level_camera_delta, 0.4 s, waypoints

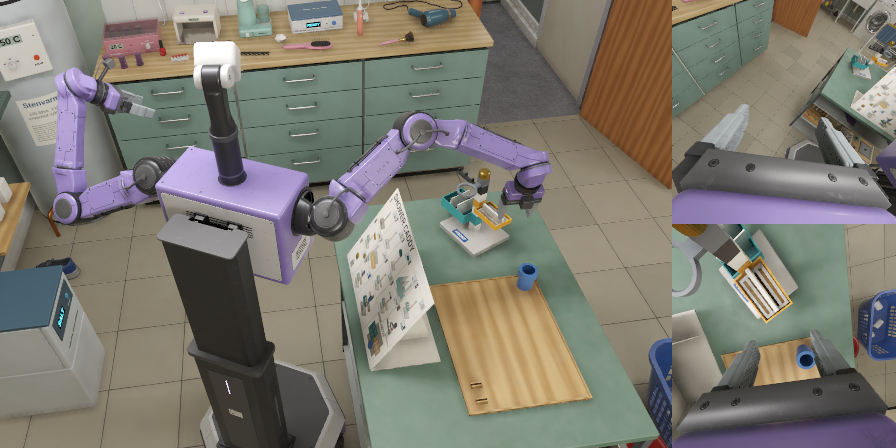R 473 1198 1238, -2 98 20, 100 0 9, 71. L -601 1000 1517, 69 62 39, 56 -10 -82, 94. Base. Camera 1419, -2 70 71, 100 3 0

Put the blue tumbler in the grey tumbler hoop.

R547608406516555497500 L500500500 B500500500
